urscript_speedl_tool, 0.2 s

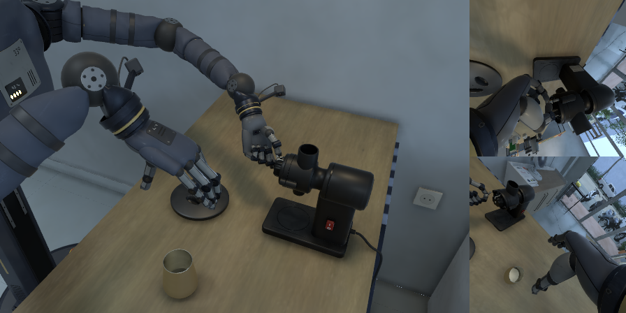R -86 431 465, 0 100 0, 99 0 -16, 96, tips 15 -12 123, 21 106 124, 4 106 125, -13 107 122, -28 104 102. L 112 555 699, 37 -4 -93, -4 -100 3, 0, tips 18 -35 106, 19 -55 108, 6 -44 63, -10 -43 56, -22 -42 51. Base. Camera 717, 1 61 79, 100 -1 0

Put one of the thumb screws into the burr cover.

speedl(in_tool([0.000, 0.000, 0.000, 0.00, 0.00, 0.00]), a=5) # right
rq_move(0) # right
set_thumb([0.000, 0.000, 0.000]) # right
set_index([0.000, 0.000, 0.000]) # right
set_middle([0.000, 0.000, 0.000]) # right
set_ring([0.000, 0.000, 0.000]) # right
set_little([0.000, 0.000, 0.000]) # right
speedl(in_tool([0.009, 0.009, 0.024, -0.03, -0.05, 0.13]), a=5) # left
rq_move(254) # left
set_thumb([0.000, 0.000, 0.000]) # left
set_index([0.000, 0.000, 0.000]) # left
set_middle([0.000, 0.000, 0.000]) # left
set_ring([0.000, 0.000, 0.000]) # left
set_little([0.000, 0.000, 0.000]) # left
set_base([0.000, 0.000, 0.00])
